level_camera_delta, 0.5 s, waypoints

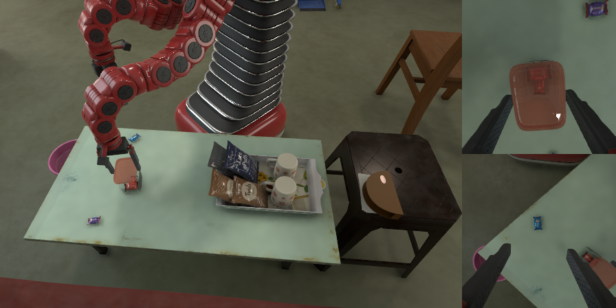R -391 638 751, -1 100 -1, 65 -1 -76, 80. L -355 767 529, 0 100 0, -99 0 -14, 76. Camera 870, 0 79 61, 100 0 0

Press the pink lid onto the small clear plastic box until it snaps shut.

R500500500500500500500 L500524500500500500490
